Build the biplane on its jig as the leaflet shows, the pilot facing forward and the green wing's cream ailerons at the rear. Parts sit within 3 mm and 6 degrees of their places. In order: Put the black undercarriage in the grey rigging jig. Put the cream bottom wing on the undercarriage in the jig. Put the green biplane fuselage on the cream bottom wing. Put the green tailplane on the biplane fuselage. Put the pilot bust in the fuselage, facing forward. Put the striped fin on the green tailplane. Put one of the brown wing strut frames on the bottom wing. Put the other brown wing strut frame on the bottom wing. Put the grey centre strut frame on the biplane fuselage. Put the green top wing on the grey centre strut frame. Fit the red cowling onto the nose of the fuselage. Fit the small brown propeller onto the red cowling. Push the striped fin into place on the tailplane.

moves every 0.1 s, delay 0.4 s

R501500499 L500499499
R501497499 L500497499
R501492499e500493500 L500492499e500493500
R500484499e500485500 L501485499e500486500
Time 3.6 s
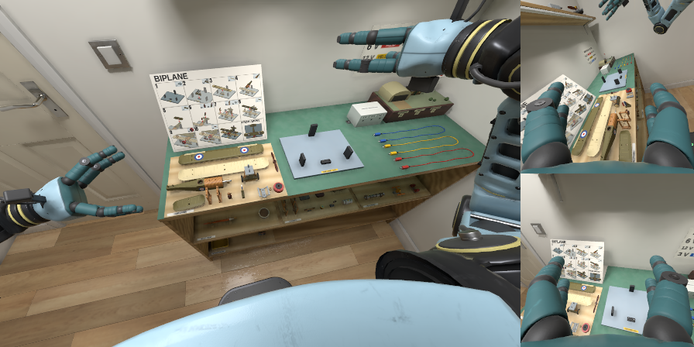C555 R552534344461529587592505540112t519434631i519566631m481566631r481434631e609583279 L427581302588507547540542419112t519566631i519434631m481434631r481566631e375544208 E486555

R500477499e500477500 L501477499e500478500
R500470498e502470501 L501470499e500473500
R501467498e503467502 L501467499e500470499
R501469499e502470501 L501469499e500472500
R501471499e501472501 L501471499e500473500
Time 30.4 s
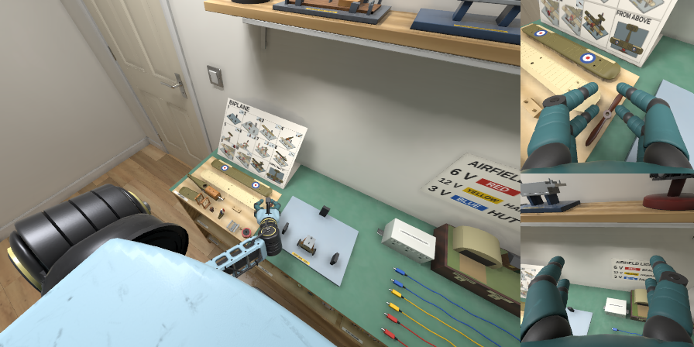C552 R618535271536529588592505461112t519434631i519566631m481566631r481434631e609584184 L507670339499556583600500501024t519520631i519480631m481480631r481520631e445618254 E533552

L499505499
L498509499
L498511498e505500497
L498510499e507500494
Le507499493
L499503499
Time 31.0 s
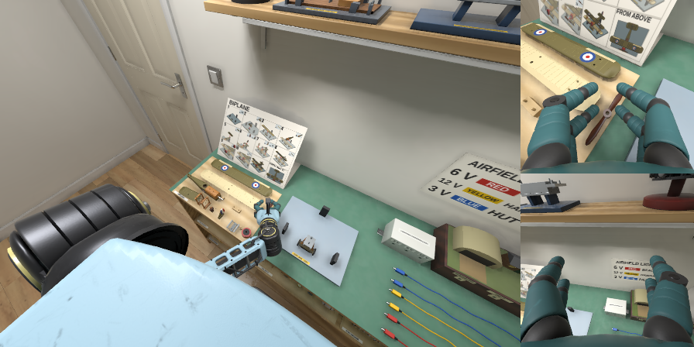C552 R618535271536529588592505461112t519434631i519566631m481566631r481434631e609584184 L507671339499556583600500501024t519520631i519480631m481480631r481520631e446618254 E533552

L499501499
hold
hold
Lt500495500i500505500m500505500r500495500
hold
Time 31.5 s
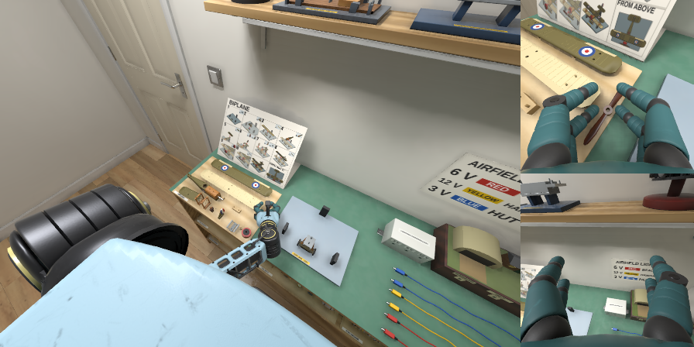C552 R618535271536529588592505461112t519434631i519566631m481566631r481434631e609584184 L507674339499556583600500501024t519520631i519480631m481480631r481520631e448618252 E533552

Lt500495500i500505500m500505500r500495500
Lt500496500i500505500m500506500r500495500
Lt500497500m500507499r500501500
Lt500498499i500502499m500505498r500498499
Lt500495499i500506498m500510497r500493498
Lt500496499i500506498r500492498
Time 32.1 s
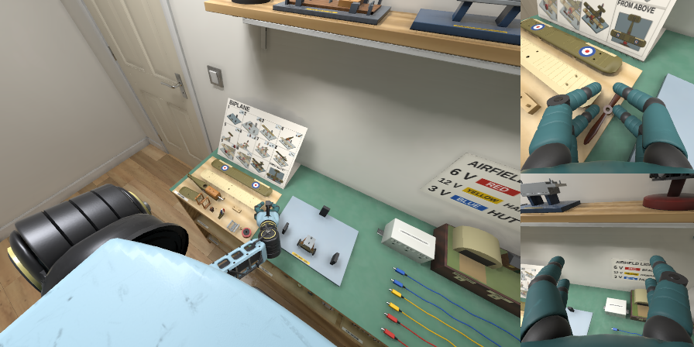C552 R618535271536529588592505461112t519434631i519566631m481566631r481434631e610584184 L507674339499556583600500501012t519514631i519486631m481481632r481514631e448618252 E533552

Lt500497499m500510497
Lt500503501i500497501m500505499r500502501
Lm500506499
Lm500507499r500503501
Li500498501m500509499r500501501
hold
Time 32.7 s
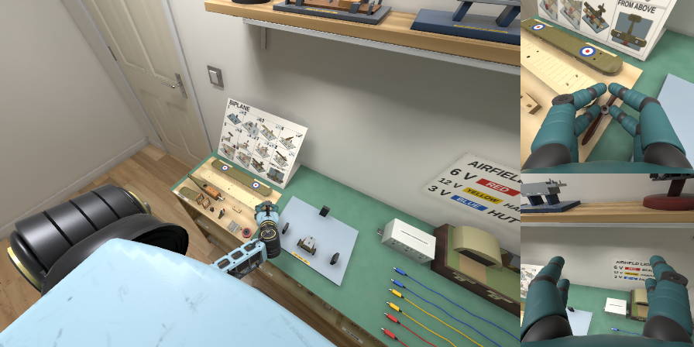C552 R618535271536529588592505461112t519434631i519566631m481566631r481434631e610584184 L507674339499556583600501501000t519509630i519492629m481483632r481510630e448618252 E533552

Lm500510498
Lm500511497r500499500
L500500501
L500499501m500511496
L500496500
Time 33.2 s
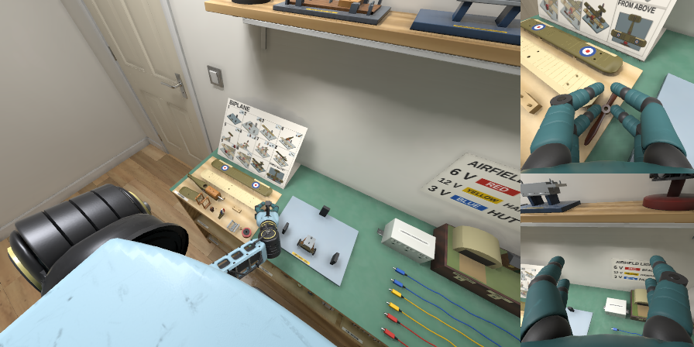C552 R618535271536529588592505461112t519434631i519566631m481566631r481434631e610584185 L507674339499556583600501501008t519512631i519488631m481484633r481513632e448618253 E533552

L499493500r500497499
L499491500
L499492500r500494498
Lr500494497
Lm500505498r500493497
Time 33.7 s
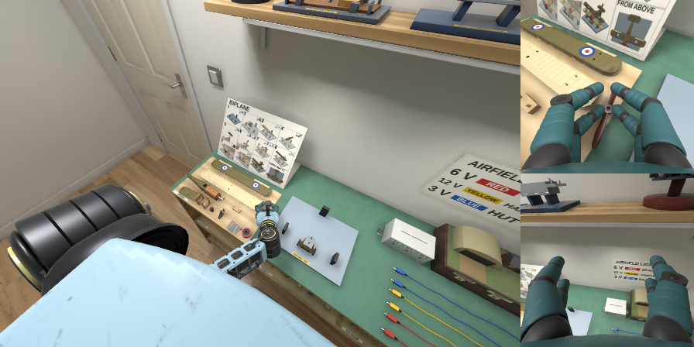C552 R618535271536529588592505461112t519434631i519566631m481566631r481434631e609584184 L507673338499556583600500501008t519512631i519488631m481490631r481515633e447618252 E533552

Lr500492497
L498499500m500504498r500492497
Lr500491497
Lm500504498
Lr500491497
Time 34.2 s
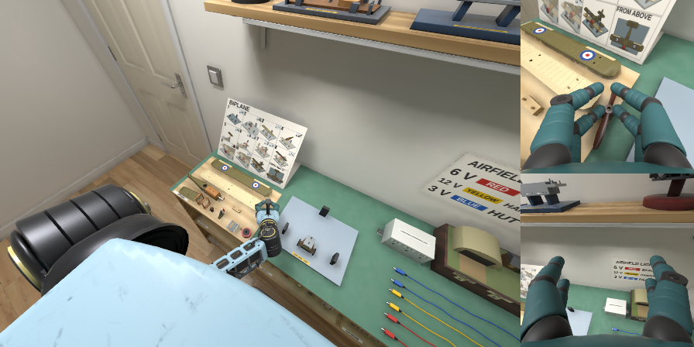C552 R618535271536529588592505461112t519434631i519566631m481566631r481434631e609584184 L507671339499556583600500501008t519512631i519488631m481490631r481515632e447618251 E533552

hold
Lr500491497
hold
L498498499500501500500
L497494499500504500500
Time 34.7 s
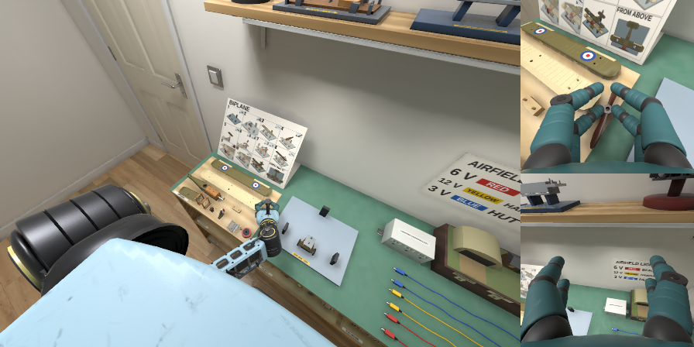C552 R618535271536529588592505461112t519434631i519566631m481566631r481434631e609584184 L507671339499556583600500501008t519512631i519488631m481488631r481513631e447618251 E533552

L495491498500508500500m500507497r500492497
L492490496500512499500e479495490
L489491495500515499500e472492489
L486492494499519499500e465490491
L485493493499521500500m500508497e461488495
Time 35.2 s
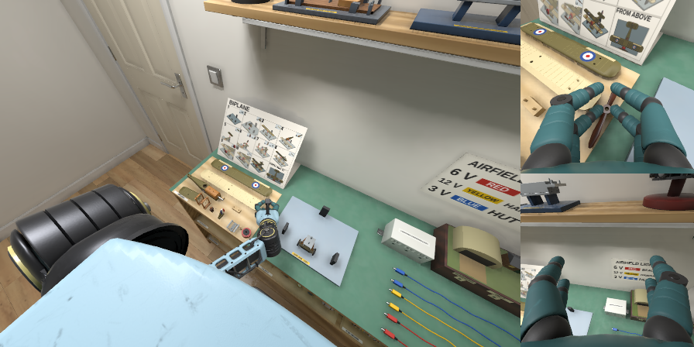C552 R618535271536529588592505461112t519434631i519566631m481566631r481434631e609584184 L506670338501556583600500499008t519512631i519488631m481487631r481512631e444617251 E533552

L484494493500522500500e457486501
L484495493500522499500
L484496493500522499500
L484497493499522499500
L484498493499521500500m500509497
